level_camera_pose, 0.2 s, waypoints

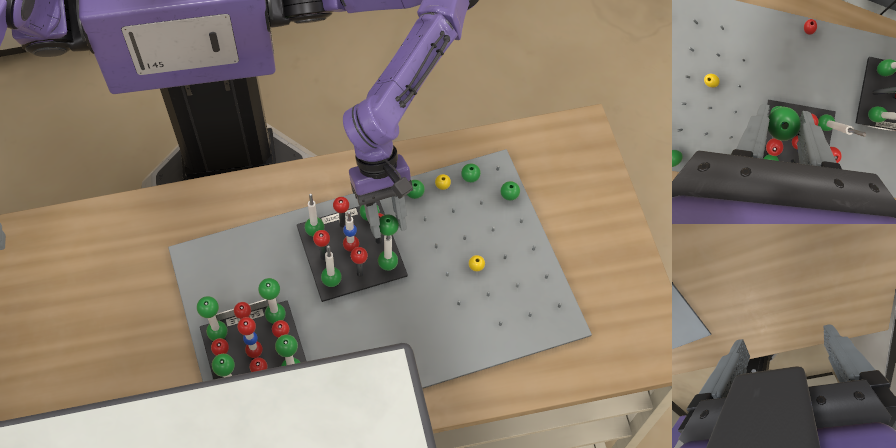R -663 1453 744, 0 100 0, -99 0 -12, 94. L 27 1557 819, 13 90 -41, -96 0 -30, 36. Base. Camera 2542, -4 88 47, 100 4 0
R334863436500600500401500488094 L507889455513590459404500470036 B500500500

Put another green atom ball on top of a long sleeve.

L507894455513590459404500471028 B500500499
